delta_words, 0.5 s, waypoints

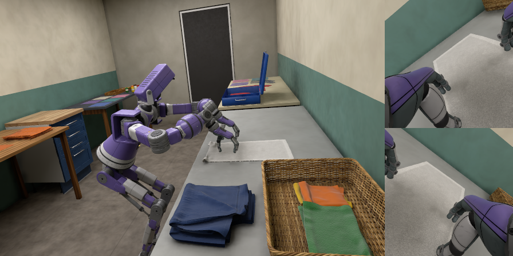R 127 553 1394, 0 100 0, 98 0 -19, 63, tips 15 8 124, 21 86 125, 4 86 126, -13 87 122. L 163 553 1588, 0 100 0, -98 0 18, 64, tips 15 -8 124, 21 -86 125, 4 -86 125, -13 -86 122. Base. Camera 608, -3 28 96, 99 12 0

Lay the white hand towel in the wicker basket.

R right 3 down 36 tipaway 0 open 1t500500500i500499500m500500500r500500500 L right 2 down 37 near 1 tipaway 0 open 1t500500500i500500500m500500500r500500500 B500500500
